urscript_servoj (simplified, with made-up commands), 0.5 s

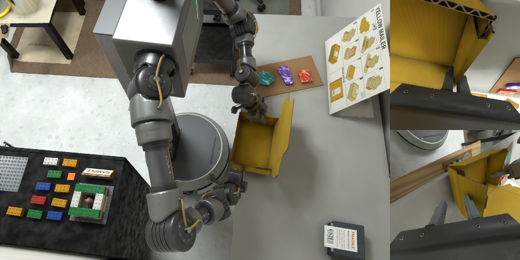R joints 60 70 -118 110 -7 0 -65, 363 -322 899, 25 58 -77, -4 80 59, 40. L joints 33 8 -85 92 -13 -83 -84, 431 -26 848, 53 -2 -85, 3 100 0, 9. Torso joints 905. Base. Camera 330 -662 2101, -14 39 -91, 98 19 -7
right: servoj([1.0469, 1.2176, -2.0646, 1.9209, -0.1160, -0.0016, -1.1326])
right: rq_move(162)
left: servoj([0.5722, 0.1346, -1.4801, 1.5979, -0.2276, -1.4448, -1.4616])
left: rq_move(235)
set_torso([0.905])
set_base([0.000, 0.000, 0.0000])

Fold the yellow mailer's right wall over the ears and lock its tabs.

right: servoj([1.1027, 0.8684, -2.0554, 2.0814, -0.3751, -0.8322, -0.8261])
right: rq_move(135)
left: servoj([0.5734, 0.1362, -1.4830, 1.5960, -0.2284, -1.4359, -1.4624])
left: rq_move(255)
set_torso([0.906])
set_base([0.000, 0.000, -0.0004])
